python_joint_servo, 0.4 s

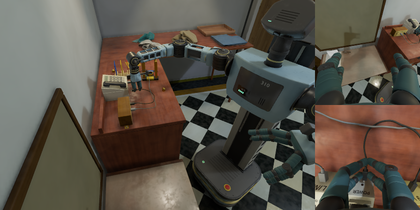R joints 82 79 -83 73 -92 89 97, 449 -565 50, 0 -1 -100, 23 97 -2, 0, tips 18 -4 131, 19 5 131, -19 5 130, -19 -18 130. L joints 24 59 16 136 -90 85 -78, 429 218 288, 63 -54 -56, -62 -78 6, 112, tips 19 66 131, 19 -66 131, -19 -66 131, -19 66 131. Torso joints 599. Base. Camera 808 276 715, -39 -63 -67, -84 54 -2
right.servo_j([1.424, 1.382, -1.444, 1.273, -1.607, 1.545, 1.691])
right.gripper.move(0.000)
right.move_thumb(0.018, -0.004, 0.131)
right.move_index(0.019, 0.005, 0.131)
right.move_middle(-0.019, 0.005, 0.130)
right.move_ring(-0.019, -0.018, 0.130)
left.servo_j([0.426, 1.025, 0.282, 2.375, -1.577, 1.477, -1.359])
left.gripper.move(0.112)
left.move_thumb(0.019, 0.066, 0.131)
left.move_index(0.019, -0.066, 0.131)
left.move_middle(-0.019, -0.066, 0.131)
left.move_ring(-0.019, 0.066, 0.131)
torso.move(0.599)
base.move(0.000, 0.000, 0.000)

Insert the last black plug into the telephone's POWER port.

right.servo_j([1.427, 1.321, -1.444, 1.173, -1.622, 1.550, 1.682])
right.move_thumb(0.018, 0.024, 0.111)
right.move_index(0.019, -0.035, 0.096)
right.move_middle(-0.019, -0.033, 0.099)
right.move_ring(-0.019, 0.022, 0.104)
